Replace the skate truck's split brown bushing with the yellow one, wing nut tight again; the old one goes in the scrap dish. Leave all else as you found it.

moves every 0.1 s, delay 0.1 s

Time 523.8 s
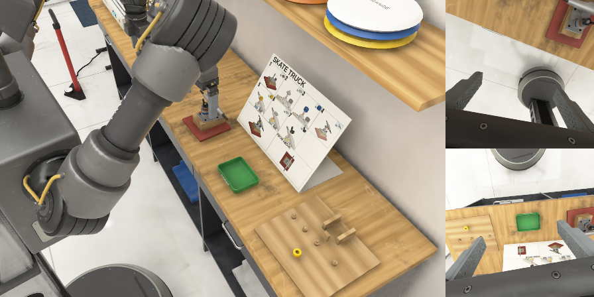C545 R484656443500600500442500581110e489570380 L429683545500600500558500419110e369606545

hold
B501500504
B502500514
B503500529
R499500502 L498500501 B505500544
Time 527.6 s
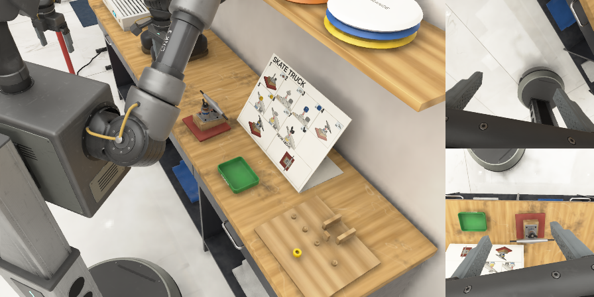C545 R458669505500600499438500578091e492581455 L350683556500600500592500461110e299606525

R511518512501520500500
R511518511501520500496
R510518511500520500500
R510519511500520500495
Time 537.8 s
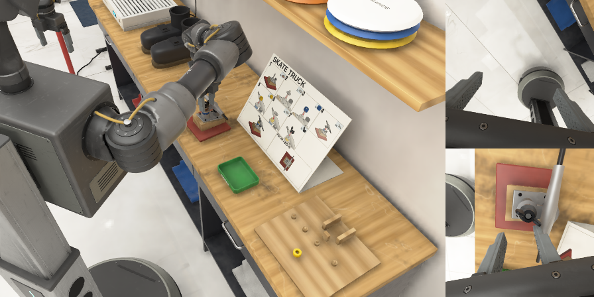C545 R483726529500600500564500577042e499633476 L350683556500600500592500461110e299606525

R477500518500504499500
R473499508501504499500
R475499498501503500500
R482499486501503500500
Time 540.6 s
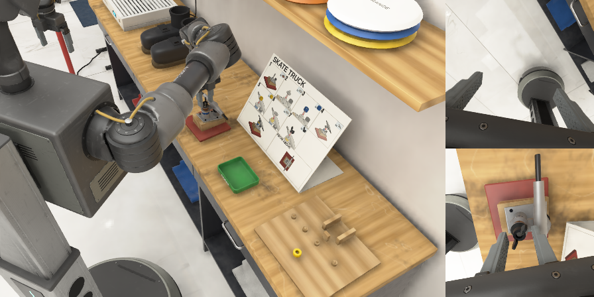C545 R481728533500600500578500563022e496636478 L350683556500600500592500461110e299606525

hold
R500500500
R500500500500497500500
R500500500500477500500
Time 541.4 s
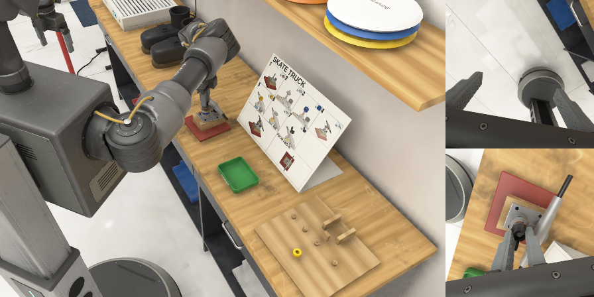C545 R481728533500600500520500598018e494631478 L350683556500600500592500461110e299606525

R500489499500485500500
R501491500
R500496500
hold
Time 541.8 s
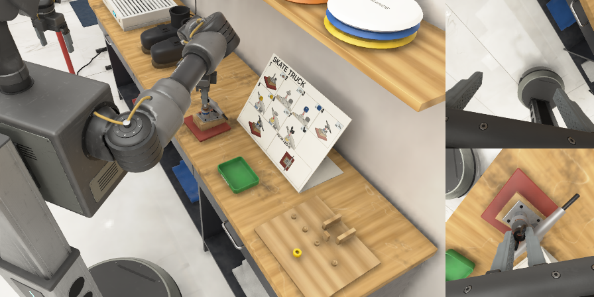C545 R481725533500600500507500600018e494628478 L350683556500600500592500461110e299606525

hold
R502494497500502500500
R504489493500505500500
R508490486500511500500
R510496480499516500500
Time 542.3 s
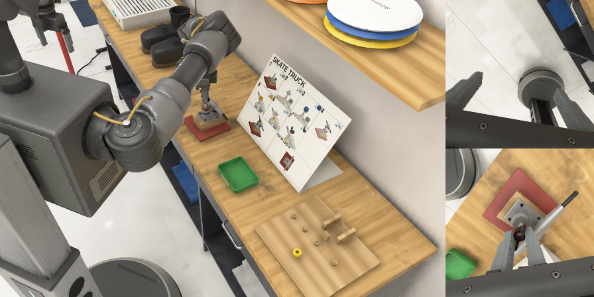C545 R482722532500600500511500599018e497626476 L350683556500600500592500461110e299606525

R513500477499520500500
R514501476500521500500
R513504477500521500500
R511506478500520500500
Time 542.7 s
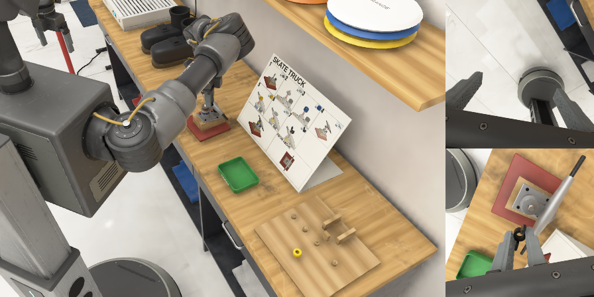C545 R487722523500600500538500593018e508626469 L350683556500600500592500461110e299606525

R510510480499521500500
R510513482500521500500
R509516484500521500500
R508518485500520500500
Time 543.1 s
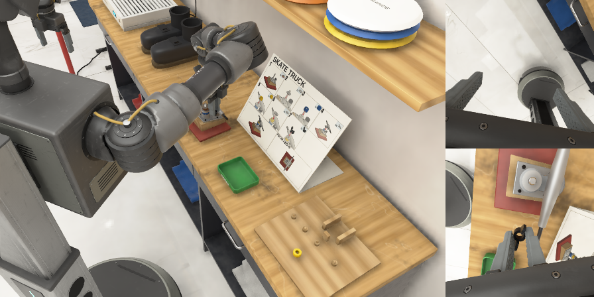C545 R491725516500600500560500580018e513629466 L350683556500600500592500461110e298606525

R507521486500521500500
R507522487500521500500
R507524488500521500500
R507525488500520500500
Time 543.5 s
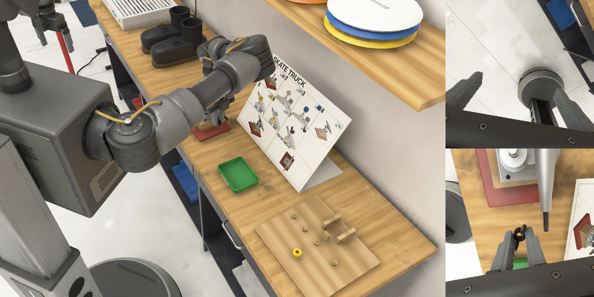C545 R494734510500600500582500557018e519638461 L350683556500600500592500461110e298606525

R506526488500520500500e506516493
R506526489501519500500e506516495
R505528491500516500500e504520494
R503530493500512500500e502525496
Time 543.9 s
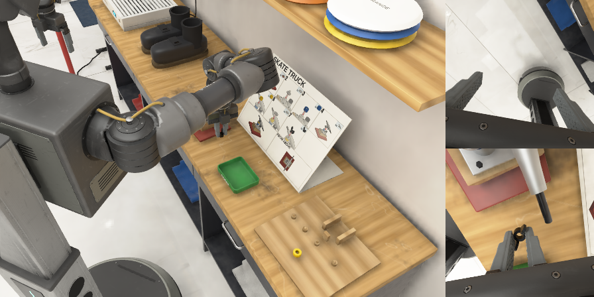C545 R497744506500600500594500535018e521643460 L350683556500600500592500461110e298606525

R502526496500507500500e499519499
R501518499500503500524
R500508500
hold
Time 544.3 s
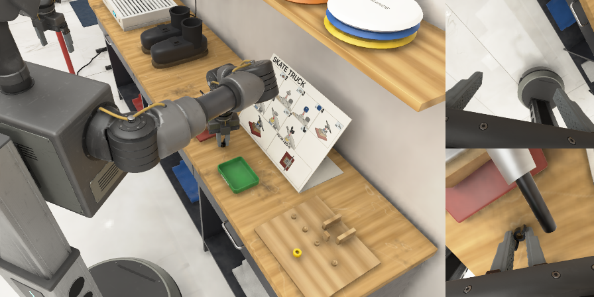C545 R498754504500600499597500524018e521651459 L350683556500600500592500461110e299606525

R500500500
hold
hold
hold
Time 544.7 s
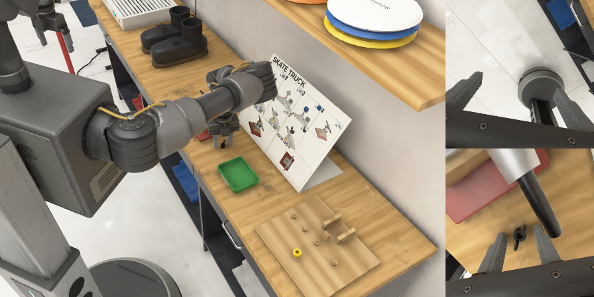C545 R498755504500600499597500524042e521651459 L350683556500600500592500461110e299606525

hold
R500491500
R500482500500501500500
R499472502501507500500
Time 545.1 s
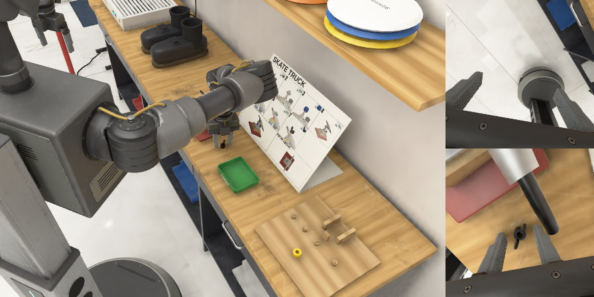C545 R498752504500600500597500524042e521650459 L350683556500600500592500461110e299606525

R497468504500513500500
R497468506500517500500
R496470506499519500500
R496472506500519500500
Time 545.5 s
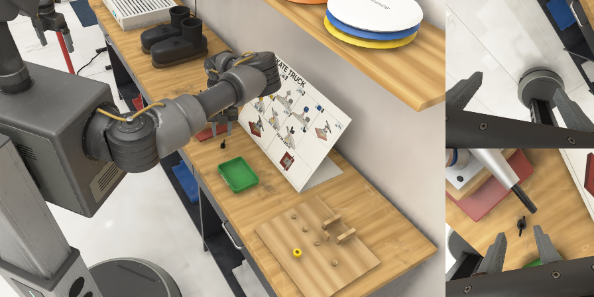C545 R497740506500600500600500506042e522644458 L350683556500600500592500461110e299606525

R495473508500519500500
R495476510500520500500e494483506
R493480512499520500500e490481510
R492484514499520500500e487485512
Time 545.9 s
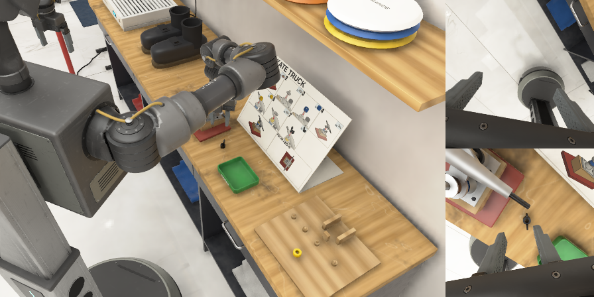C545 R495730509500600500598500478042e521638459 L350682556500600500592500461110e299606525

R490486516500519500504e485491513
R490489518500519500500e485493513
R489490520500520500500e482491515
R489492521500520500500e480493516
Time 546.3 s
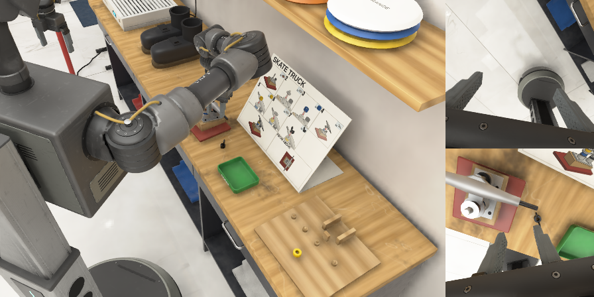C545 R491725516500600500588500453046e516633464 L350683556500600500592500461110e299606525

R488494521500519499500
R487496522500519500500
R487496523500519500500
R488497523500519500500e476501516
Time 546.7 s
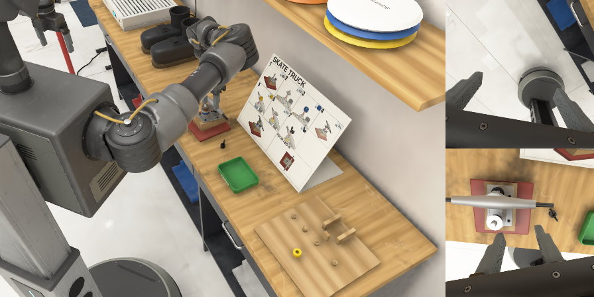C545 R485722526500600500570500428046e505632472 L350683556500600500592500461110e299606525

R488498521500518500503
R490499517501514499500
R493500512500509499500
R497499507500505500495
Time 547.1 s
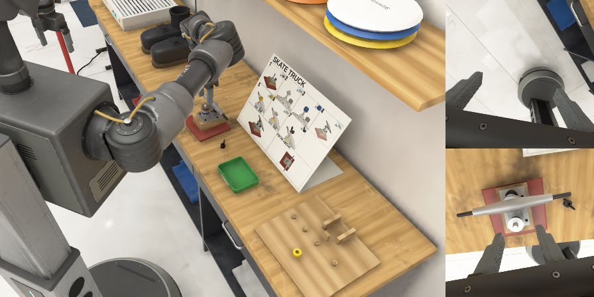C545 R482722532500600500555500417049e498633476 L350683556500600500592500461110e299606525

hold
hold
hold
hold
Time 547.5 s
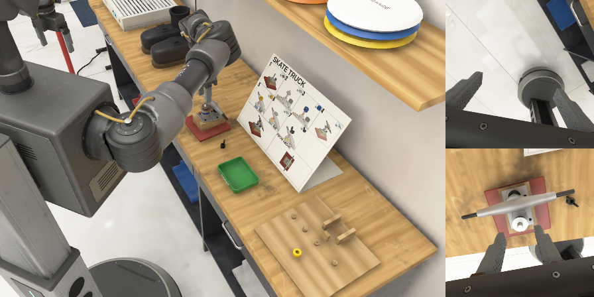C545 R481722533500600500552500415044e496634478 L350683556500600500592500461110e299606525

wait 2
R500507500
R501513499
R501518499
R501519500
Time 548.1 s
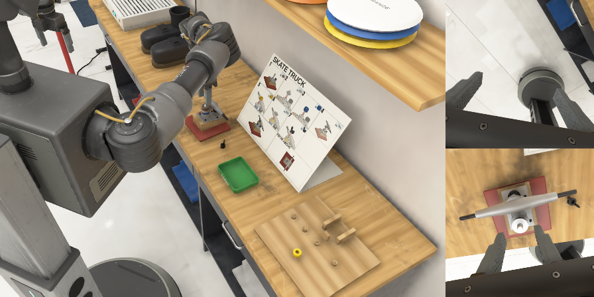C545 R481724533500600500553500415044e496635478 L350683556500600500592500461110e299606525

R500517500
R500513500
R499506500
hold
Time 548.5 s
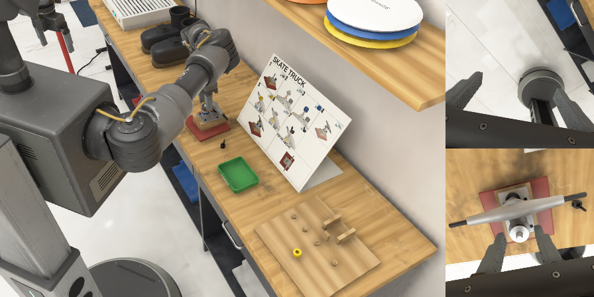C545 R481731533500600499553500415044e495640478 L350683556500600500592500461110e299606525

hold
R500500500500500500477
hold
hold
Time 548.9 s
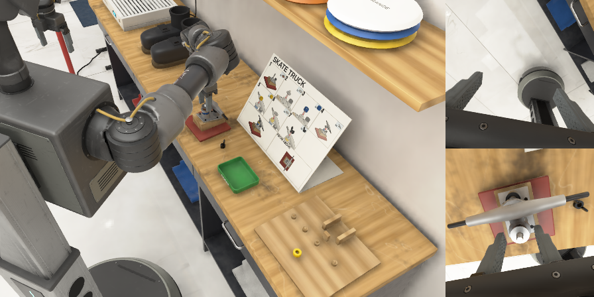C545 R481731533500600500553500415044e495640478 L350683556500600500592500461110e299606525

hold
hold
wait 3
R500492499
R501484497
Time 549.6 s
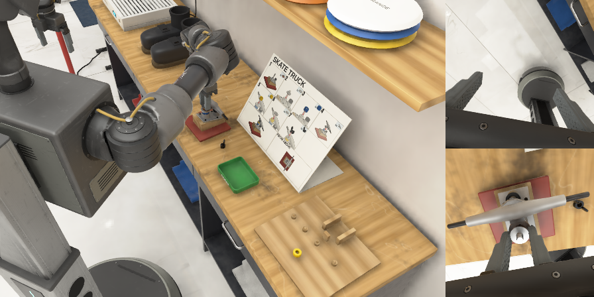C545 R481731533500600500553500415027e495640478 L350683556500600500592500461110e299606525

R502478486
R505481472e531479481
R507493458e538483475
R508507450e538492473
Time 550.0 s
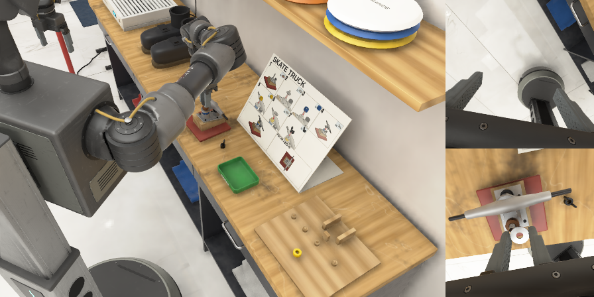C545 R482725528500600500553500415027e502634475 L350683557500600500592500461110e299606525

R508521449
R508529453
R506534457
R505536459
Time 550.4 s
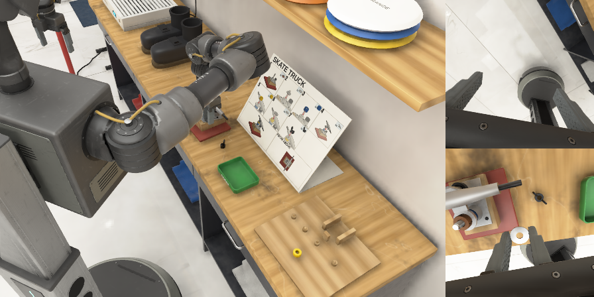C545 R485731509500600500553500415027e516635464 L350683556500600500592500461110e299606525

R505536461e520528479
R505533466
R504527476
R502521487
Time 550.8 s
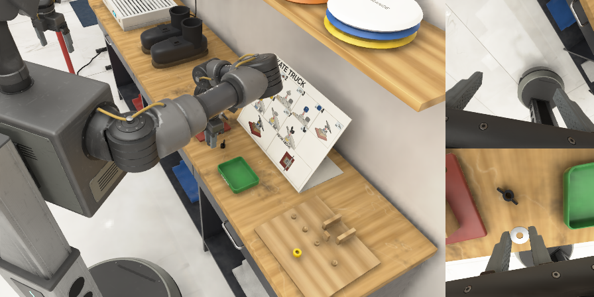C545 R487745494500600500553500415027e524646456 L350683556500600500592500461110e298606525

R501512495
hold
hold
hold
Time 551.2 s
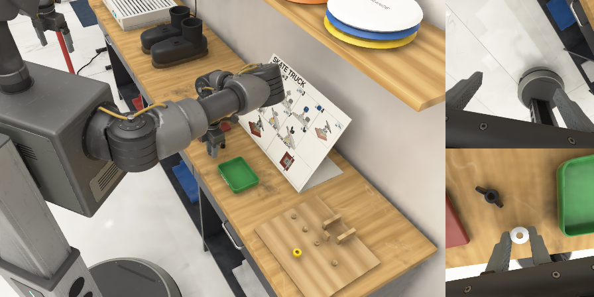C545 R488751490500600500553500415027e525650454 L350683556500600500592500461110e299606525

R500505500
R500510500
R500513500
R500511500501500500517
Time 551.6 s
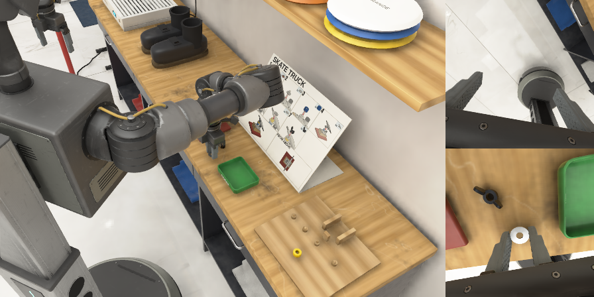C545 R488753490500600499553500415027e525651455 L350683556500600500592500461110e299606525

hold
R500502499
hold
hold
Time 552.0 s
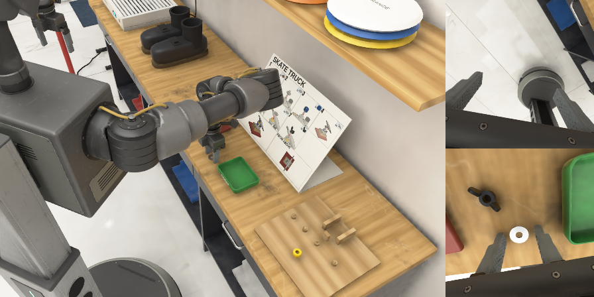C545 R488756490500600500553500415044e525653454 L350683556500600500592500461110e299606525

hold
R500492502
R499484504
R498474513
R496468522499500500503
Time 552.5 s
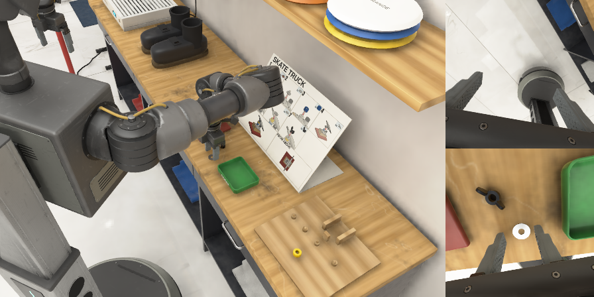C545 R488750492500600500553500415044e525650455 L350683556500600500592500461110e299606525

R495462531
R495461534
R495462536500500500495e481471519
R494463538500500500494e479473520
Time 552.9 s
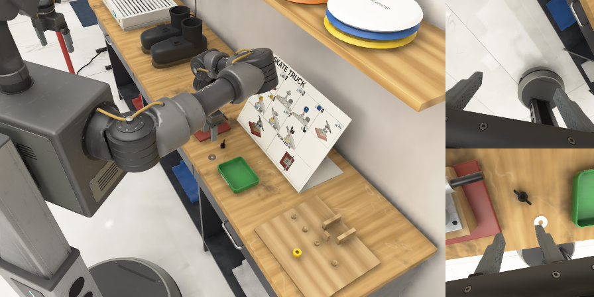C545 R486737504500600500553500415047e521642460 L350683556500600500592500461110e299606525

R493468541
R492473544
R493479547
R494487543
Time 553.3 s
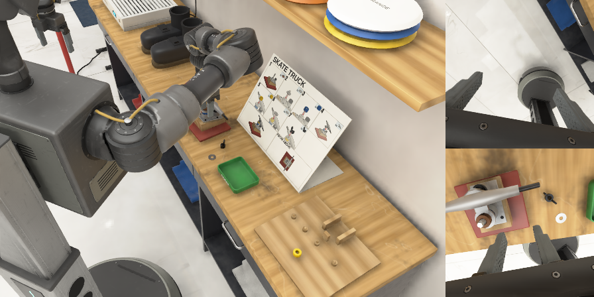C545 R483724520500600500552500415041e510634469 L350683556500600500592500461110e299606525

R495493534
R496496524501500500503
R498499513
hold
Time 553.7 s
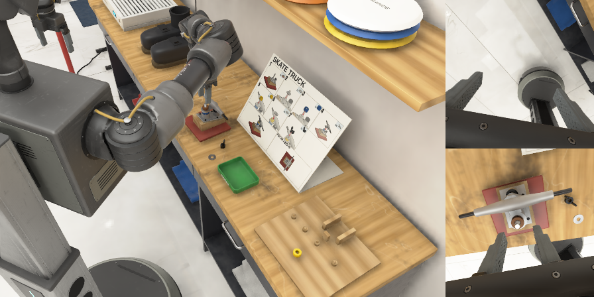C545 R481722533499600500552500415041e497633477 L350683556500600500592500461110e299606525

R501500500500500499497
R501500500
R500500500
hold
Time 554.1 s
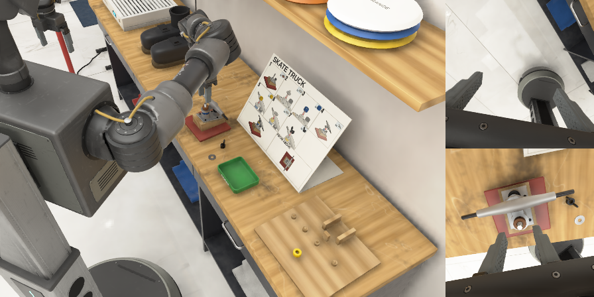C545 R481722534500600500553499415040e496633478 L350683556500600500592500461110e298606525

hold
hold
R501507500
R501515500
R500523499
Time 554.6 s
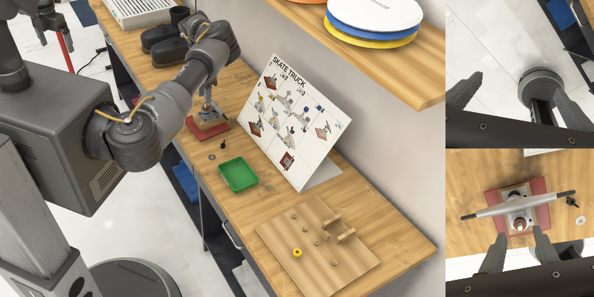C545 R481723533500600500552500415040e496633478 L350683556500600500592500461110e298606525

R500524499
R500521499
R500514500
R500507500
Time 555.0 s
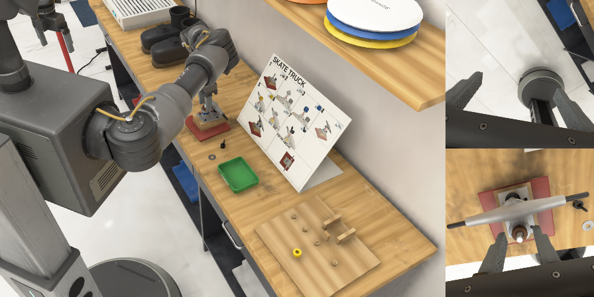C545 R481732533500600500552499415040e495639478 L350683556500600500592500461110e298606525

hold
hold
R500500500500500500475
hold
hold
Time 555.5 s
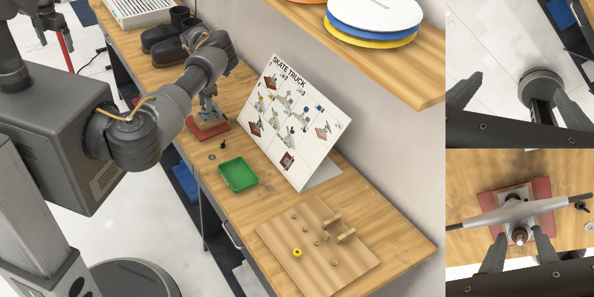C545 R481733533500600500552499415039e494641479 L350683556500600500592500461110e298606525

hold
hold
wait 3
R500491499
R501482498
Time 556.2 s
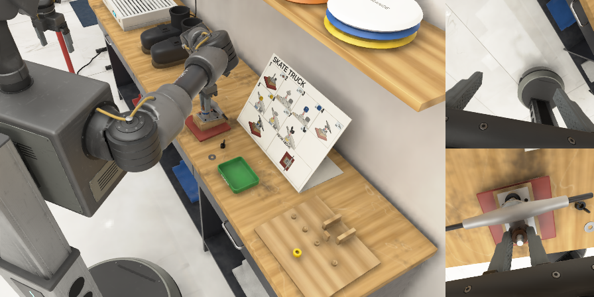C545 R481733533500600500553499415023e495640478 L350683556500600500592500461110e298606525

R504473492
R507473482
R515481463
R520491452e547488467
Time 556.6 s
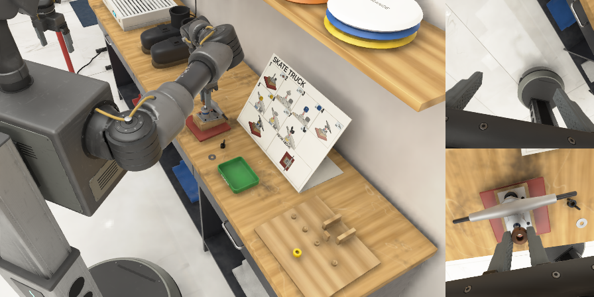C545 R482725531501600500553500415023e500635476 L349683557500600500592500461110e298606525

R523500445500500501500e548493462
R523504445
R522508445
R521510447
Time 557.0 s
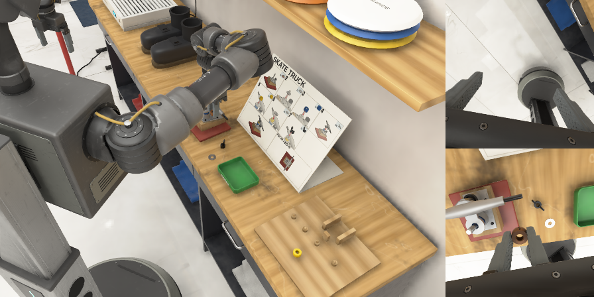C545 R491723511500600501553500415023e518631461 L350683556500600500592500461110e299606525

R521513447
R521514447
R521516447
R521516448
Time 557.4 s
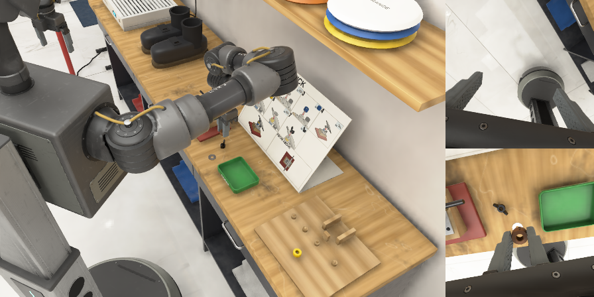C545 R500729487500600500553500415023e535636441 L350683556500600500592500461110e299606525

R520516450
R518515454e518507459
R513516467
R509515480
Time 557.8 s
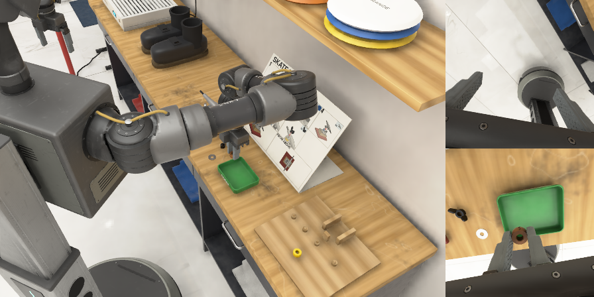C545 R508735468500600500553500415023e543639425 L350682556500600500592500461110e299606525

R504510492
R501504497
hold
hold
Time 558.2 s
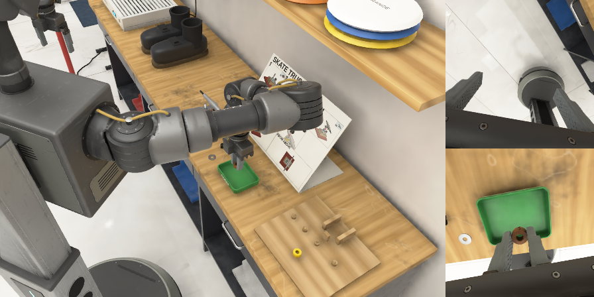C545 R510739464500600500553500415023e543641423 L350683556500600500592500461110e299606525

hold
R500508501
R500517503
R500528502
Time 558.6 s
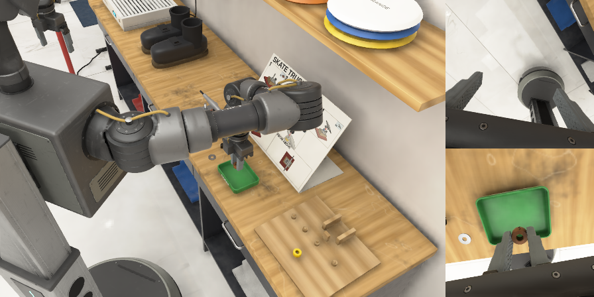C545 R510739464500600500553500415023e543641423 L350682556500600500592500461110e299606525

R500532502
R499528500
R499520500500500500515
R500510500500500500513
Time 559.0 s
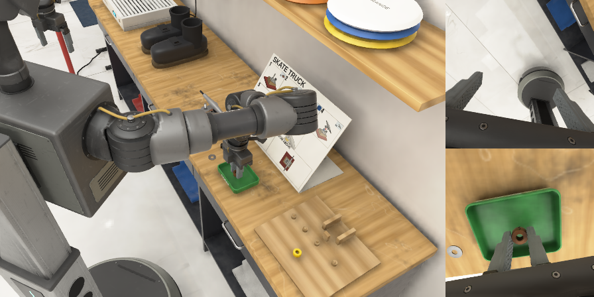C545 R510751465500600500553500415023e542649426 L350683556500600500592500461110e298606525

R500504500
hold
hold
hold
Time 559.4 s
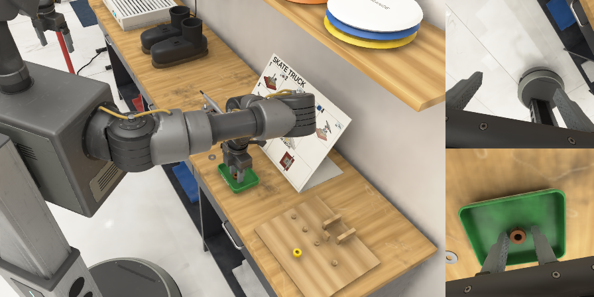C545 R510754465500600500553500415036e542650426 L350683556500600500592500461110e299606525

R500491500
R501482499
R504475492e506481488
R509474481500500500504
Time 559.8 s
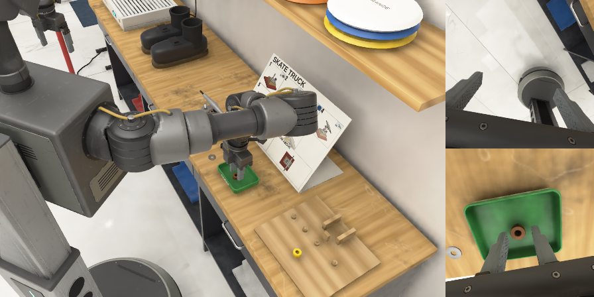C545 R510749465500600500553500415036e542649425 L350683556500600500592500461110e299606525

R517481468
R524489457
R528495450
R528497449500500500505
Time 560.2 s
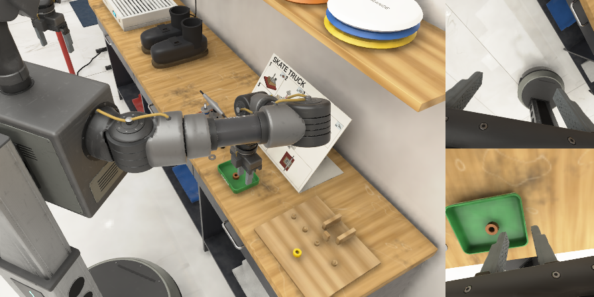C545 R519742449500600500552500415036e547643404 L350683556500600500592500461110e299606525

R527497449500500500504
R526496450
R526495450
R527496450
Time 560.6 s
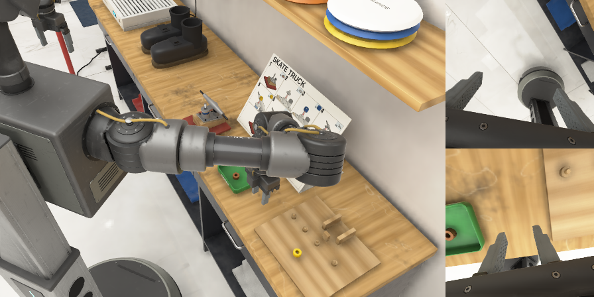C545 R528741431500600500552500415040e548643384 L350683556500600500592500461110e299606525

R528497450
R528497449500500500503
R527496451
R526496450
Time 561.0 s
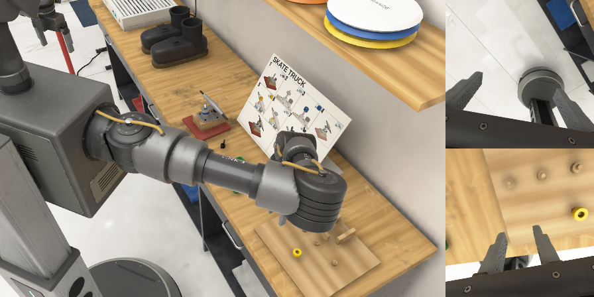C545 R539739411500600501553501415040e542644359 L350683556500600500592500461110e298606525

R525496452
R524498456499501499497
R518502468
R512507480
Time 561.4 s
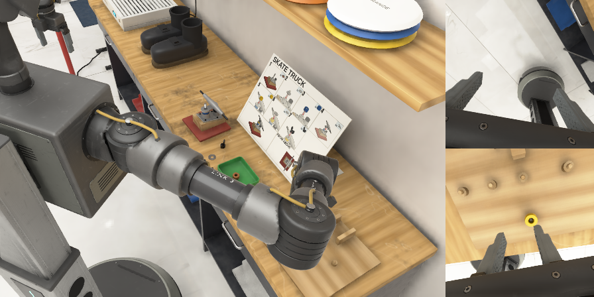C545 R549738393500600500552500415042e533645342 L350682556500600500592500461110e299606525

R506506491
hold
hold
R499500500
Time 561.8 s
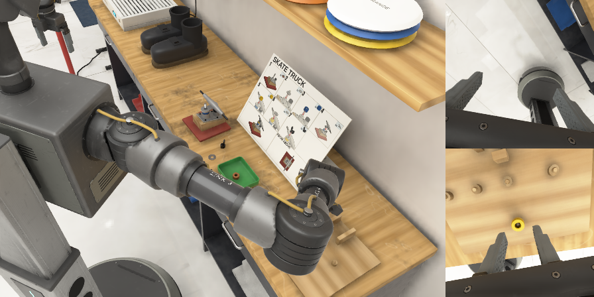C545 R551740389500600500552500415040e531645339 L350683556500600500592500461110e299606525

hold
hold
hold
R500506501
R500512502
